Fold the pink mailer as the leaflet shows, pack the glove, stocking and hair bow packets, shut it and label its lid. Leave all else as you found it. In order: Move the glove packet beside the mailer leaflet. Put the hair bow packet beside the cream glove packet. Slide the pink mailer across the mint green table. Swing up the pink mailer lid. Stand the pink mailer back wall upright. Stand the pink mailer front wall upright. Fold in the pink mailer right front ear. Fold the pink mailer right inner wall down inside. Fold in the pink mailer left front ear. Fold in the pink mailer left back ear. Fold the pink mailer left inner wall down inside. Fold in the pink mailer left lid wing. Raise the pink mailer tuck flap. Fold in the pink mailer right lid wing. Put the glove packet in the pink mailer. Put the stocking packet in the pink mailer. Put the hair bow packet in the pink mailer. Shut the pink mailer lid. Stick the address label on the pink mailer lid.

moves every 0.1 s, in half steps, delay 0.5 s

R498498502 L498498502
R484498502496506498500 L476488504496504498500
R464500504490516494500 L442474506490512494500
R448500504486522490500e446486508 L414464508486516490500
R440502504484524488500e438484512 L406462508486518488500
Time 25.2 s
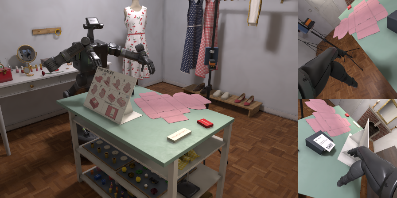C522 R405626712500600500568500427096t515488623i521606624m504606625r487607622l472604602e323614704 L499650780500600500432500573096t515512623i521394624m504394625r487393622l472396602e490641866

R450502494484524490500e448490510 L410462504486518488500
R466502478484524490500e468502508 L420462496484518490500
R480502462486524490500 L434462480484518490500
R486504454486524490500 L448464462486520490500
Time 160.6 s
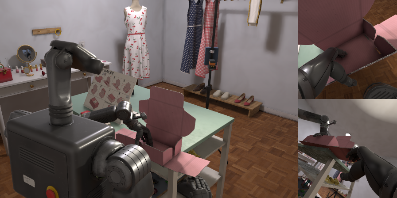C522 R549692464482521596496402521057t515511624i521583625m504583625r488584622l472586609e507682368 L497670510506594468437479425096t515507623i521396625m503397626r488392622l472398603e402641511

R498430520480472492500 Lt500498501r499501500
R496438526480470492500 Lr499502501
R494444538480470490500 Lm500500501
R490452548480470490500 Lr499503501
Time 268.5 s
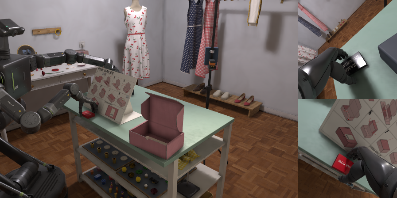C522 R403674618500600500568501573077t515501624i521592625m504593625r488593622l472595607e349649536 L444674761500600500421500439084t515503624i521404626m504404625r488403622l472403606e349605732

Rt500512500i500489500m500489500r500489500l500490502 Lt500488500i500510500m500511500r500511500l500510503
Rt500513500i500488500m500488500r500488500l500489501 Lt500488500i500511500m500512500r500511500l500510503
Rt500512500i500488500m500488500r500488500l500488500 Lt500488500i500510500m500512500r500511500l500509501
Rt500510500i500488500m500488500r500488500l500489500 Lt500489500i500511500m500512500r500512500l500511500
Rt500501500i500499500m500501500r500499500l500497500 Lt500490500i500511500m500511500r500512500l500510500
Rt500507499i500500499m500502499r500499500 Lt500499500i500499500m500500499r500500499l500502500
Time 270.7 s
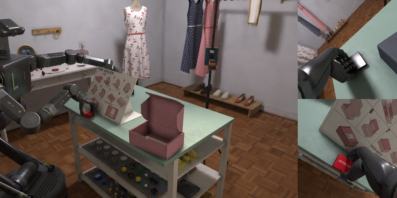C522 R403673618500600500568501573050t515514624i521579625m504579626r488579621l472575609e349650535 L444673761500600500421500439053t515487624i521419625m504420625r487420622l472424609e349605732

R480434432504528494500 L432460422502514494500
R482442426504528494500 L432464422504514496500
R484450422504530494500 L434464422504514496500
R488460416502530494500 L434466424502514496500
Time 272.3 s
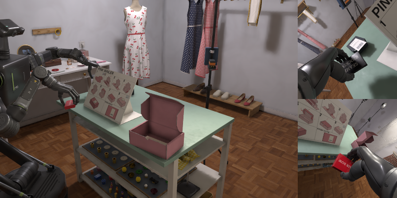C522 R394633564516599502598484513050t515514624i521579625m504579626r488579621l472575609e335636502 L400638711516599505407516468053t515487624i521419625m504420625r487420622l472424609e309602751

hold
R498498498
L500500498
hold
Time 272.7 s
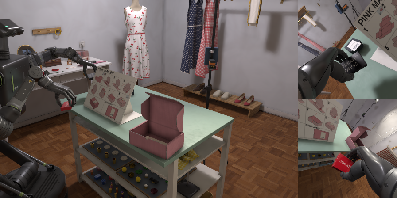C522 R394632556517599501598483505050t515514624i521579625m504579626r488579621l472575609e332635498 L395635705517598505406518471053t515487624i521419625m504420625r487420622l472424609e308602751

hold
hold
Lt499486498i499506500m501505499 B500497503
B498490514
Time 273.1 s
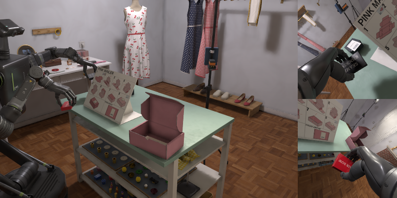C522 R394631557517599501598483506050t515514624i521579625m504579626r488579621l472575609e332635498 L395635705517599505406517471053t515487624i521419625m504420625r487420622l472424609e308602751

B496480529
B494471542
B493462554
B492456562
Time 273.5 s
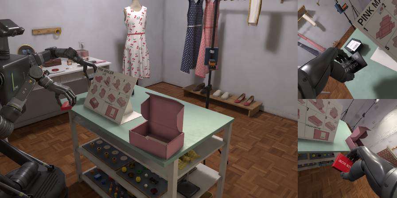C522 R394631557517599501598483506050t515514624i521579625m504579626r488579621l472575609e332635498 L395636705517599505406517471053t515487624i521419625m504420625r487420622l472424609e308602751

B492451569
B492451570
B492451571
B493454567
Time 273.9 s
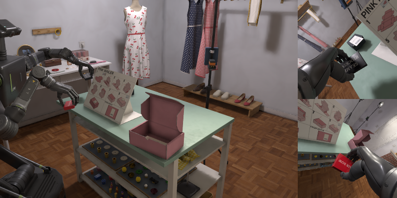C522 R397631559517599503597483515050t515514624i521579625m504579626r488579621l472575609e338635495 L384636706516599506409517462053t515487624i521419625m504420625r487420622l472424609e295602745

B494459560
B494465550
B495474537
B497485522
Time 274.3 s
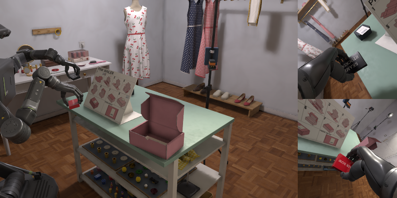C522 R401631562516599506592483535050t515514624i521579625m504579626r488579621l472575609e357635489 L357635704514598510419517443053t515487624i521419625m504420625r487420622l472424609e264602725

B499494509
B500496502
B501491502
B502483505
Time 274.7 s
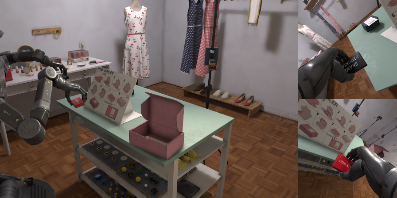C522 R405631566515599509585483551050t515514624i521579625m504579626r488579621l472575609e376635487 L338635698513598512430517431053t515487624i521419625m504420625r487420622l472424609e240602701

B504475507
B504468509
B505463511
B506457513
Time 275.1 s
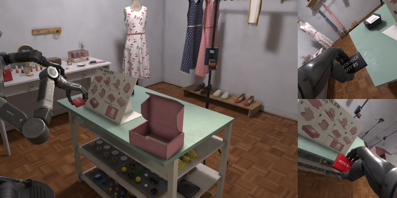C522 R405631568514599509583483553050t515514624i521579625m504579626r488579621l472575609e380635487 L334636698512599512432517428053t515487624i521419625m504420625r487420622l472424609e236602695

B507452515
B507447516
B508443517
B509439518
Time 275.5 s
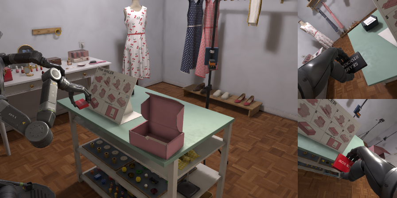C522 R412632560514599509582483555050t515514624i521579625m504579626r488579621l472575609e386635479 L338635688512599513434517427053t515487624i521419625m504420625r487420622l472424609e239602686

B509436519
B510433520
B510430521
B510430521
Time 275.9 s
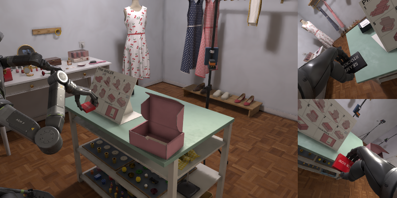C522 R424631548514599510579483559050t515514624i521579625m504579626r488579621l472575609e402635467 L344636673511599513437517424053t515487624i521419625m504420625r487420622l472424609e245602666

B511428521
Rt501514498i499493500m501495499r501499501 B511429521
B510430521
B510431521
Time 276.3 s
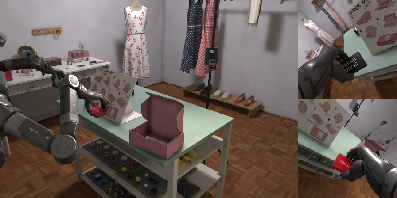C522 R440631532513599511576483563050t515514624i521579625m504579626r488579621l472575609e423635451 L353635652511599514442517420053t515487624i521419625m504420625r487420622l472424609e254602640

B510432521
B509436519
B509440518
B508444517
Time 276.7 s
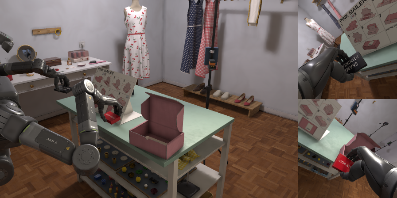C522 R460631516512599512571483568050t515514624i521579625m504579626r488579622l472575609e447635434 L365635630510599514447517417053t515487624i521419625m504420625r487420622l472424609e267602612

B507448516
B506452514
B506458512
B505464511
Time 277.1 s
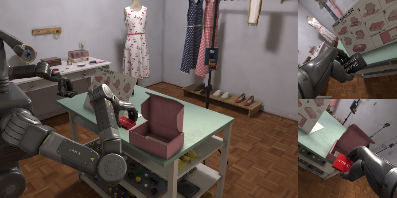C522 R478631503511599513567483572049t516514624i520579626m504579626r488579622l472575609e471635420 L377635611509599515452517414053t515487624i521419625m504420625r487420622l472424609e280602586

B504471509
B503476507
B502483505
Rt500513498m500495498r500498499 B501491503
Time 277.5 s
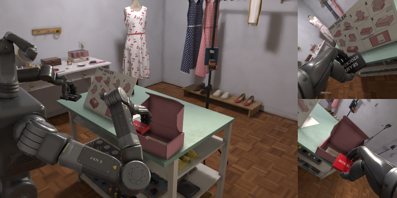C522 R493631493511599513564483575049t516514624i520579626m504579626r488579622l472575609e491635409 L387635596508599515457517412053t515487624i521419625m504420625r487420622l472424609e292602567

B501495502
B502490504
B505477510
B508463516
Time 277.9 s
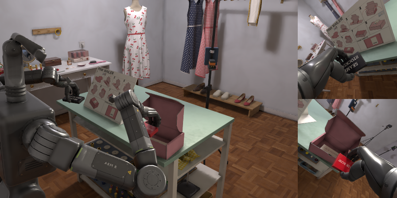C522 R502632488510599513562483577049t516514624i520579626m504579626r488579622l472575609e502635404 L393635588507599516459517411053t515487624i521419625m504420625r487420622l472424609e299602555

B510452521
B511445523
Lt501486499i500507500m499505500 B512442525
L496500504500500500500 B512443525
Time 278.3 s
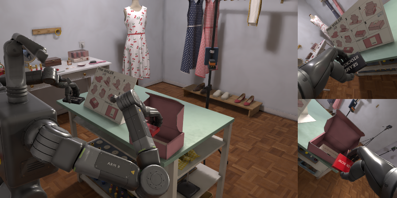C522 R503631488511599513561483578050t516514624i520579626m504579625r488579621l472575609e506635403 L393636587508599515460517410053t515487624i521419625m504420625r487420622l472424609e301602552

B511449523
B509458519
B506470513
B503484507
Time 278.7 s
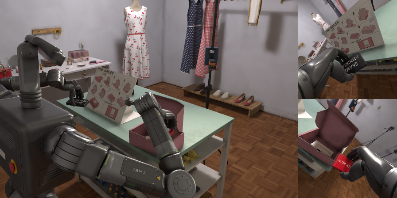C522 R520632482509599514556483581050t516514624i520579626m504579625r488579621l472575609e524635398 L403635574506598516466517408053t515487624i521419625m504420625r487420622l472424609e312601536

hold
R490496502500500498500
hold
R504500496
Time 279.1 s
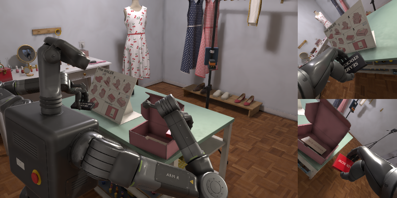C522 R535632479508599515550483585050t516514624i520579626m504579625r488579621l472575609e546635396 L413635563505598517472517406053t515487625i521419626m503420626r487420622l472424609e324602518

Lt499486498m501505498
L504496496
Rt499514498i501493499m500496499r499499500
hold
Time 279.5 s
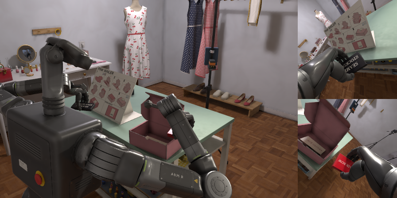C522 R535631479509598515549483585050t516514624i520579626m504579625r488579621l472575609e550635396 L412636562505599516473517405053t515487625i521419626m503420626r487420622l472424609e326602514

hold
hold
hold
R500498494 L538502476500506500500
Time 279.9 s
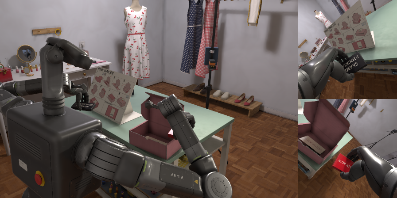C522 R536632479509598515550483585050t516514624i520579626m504579625r488579621l472575609e550635395 L413635562505598517472517406053t515487624i521419626m504419625r487420622l472424609e326602515

R500498490 L574506454498512502500
R502498488 L594508442498516502500
R502498488 L594508444498514502500
R500498488 L596508448498514500500
R500496488 L596508450498516500500e592470554
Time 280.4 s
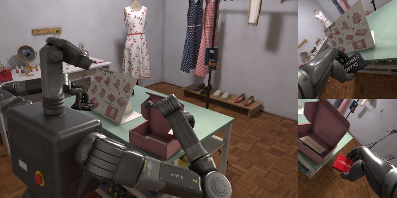C522 R536632479509598515550483585050t515514624i521579626m504579625r487579622l472575609e550635395 L413635562505598517472517406053t515487624i521419626m504419625r487420622l472424609e326602514

R500496488500502500500 L592508444498516500500
R498496488 L588508438498516502500
R498498488 L588510436498516502500
R500496488 L590508440498516500500e610484528
